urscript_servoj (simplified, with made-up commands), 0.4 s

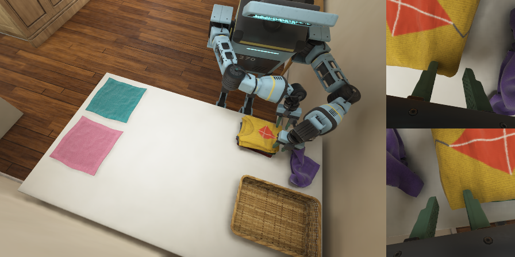R joints 115 -15 -93 79 66 -83 108, 462 194 98, 37 10 -93, -17 -97 -17, 37. L joints 112 30 -82 77 88 -91 -143, 598 172 104, -1 -8 -100, 18 98 -8, 37. Torso joints 392. Base. Camera 1038 -236 969, -46 -4 -88, -19 98 5
right: servoj([2.0158, -0.2694, -1.6264, 1.3745, 1.1539, -1.4507, 1.8838])
right: rq_move(169)
left: servoj([1.9582, 0.5214, -1.4385, 1.3499, 1.5290, -1.5819, -2.4976])
left: rq_move(168)
set_torso([0.392])
set_base([0.000, 0.000, 0.0000])

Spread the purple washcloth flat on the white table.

right: servoj([2.0175, -0.2400, -1.5958, 1.4210, 1.1243, -1.4146, 1.9171])
left: servoj([1.9939, 0.5135, -1.4397, 1.3531, 1.5219, -1.6317, -2.4844])
